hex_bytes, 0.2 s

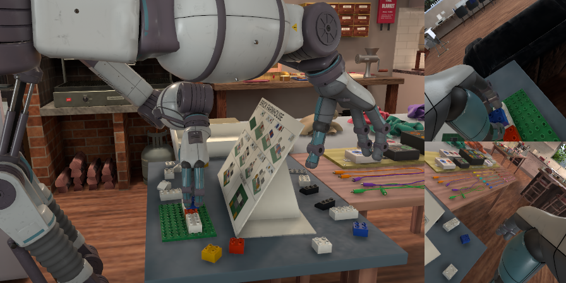R 245 212 683, 1 100 0, 91 -1 41, 119, tips 21 -14 152, 30 130 154, 6 130 155. L -56 366 856, -2 100 1, -14 -1 99, 26, tips 21 -36 153, 34 -82 154, 8 -82 154. Base. Camera 1224, 0 26 97, 100 2 0

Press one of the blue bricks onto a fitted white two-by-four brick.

8008008008008008000008008008008008008008008008008007D2895800800800E81800800800800800800800800800800800800
